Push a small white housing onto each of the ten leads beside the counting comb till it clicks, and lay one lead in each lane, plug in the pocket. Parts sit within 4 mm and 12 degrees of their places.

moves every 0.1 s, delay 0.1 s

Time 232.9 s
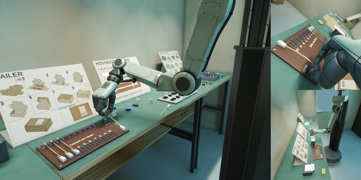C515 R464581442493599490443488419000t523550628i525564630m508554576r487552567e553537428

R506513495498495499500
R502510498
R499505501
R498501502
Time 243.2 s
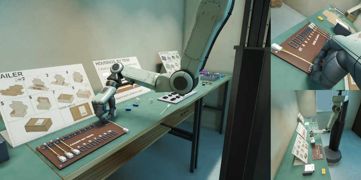C515 R465586441504599485436491424000t522549629i525562631m508554576r487551567e550537430

R499500500
R497500502500501499500
R496499503500502499500
R495499504501502499500
R495500504501502499500
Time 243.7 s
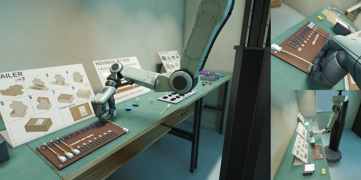C515 R464586441505599485435491425000t522549629i525562631m508554576r487551567e550537430

hold
hold
hold
R498500502
R500500500
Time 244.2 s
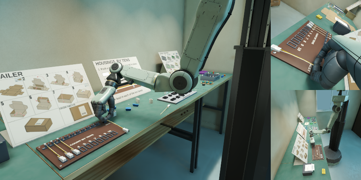C515 R464586441506599485434493426000t522549629i525562631m508554576r487551567e550537430

R501499499
R502496499
R502490499
R499483498
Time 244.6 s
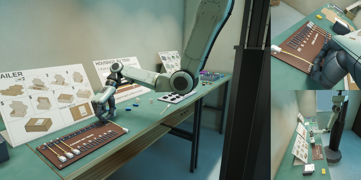C515 R464585441505599486433493426000t522549629i525562631m508554576r487551567e550537429

R492477493
R484477487
R475487478
R467497471
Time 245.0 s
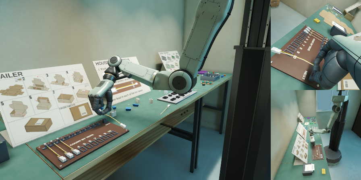C515 R461576438505599486433493426000t522549629i525562631m508554576r487551567e548536430

R464501469
R464501468
R464501468
R465502469t502512493
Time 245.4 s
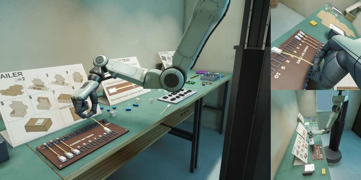C515 R445576425506599486434493426000t522549629i525562631m508554576r487551567e538533428

R467502471
R471503475
R480506483
R489509491
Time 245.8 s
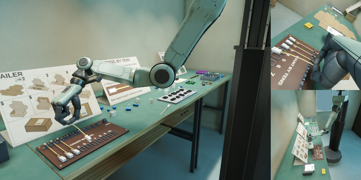C515 R431577413507599486434494426000t522549629i525562631m508554576r487551567e527528426

R496507497
hold
hold
hold
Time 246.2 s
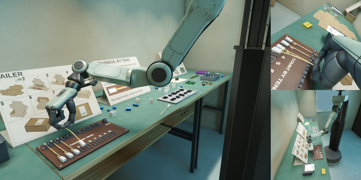C515 R428579410506599486433493426000t522549629i525562631m508554576r487551567e525527426

R500504499501499501500
R499507497501498501500
R500509497501499501500
R500509499501500501500
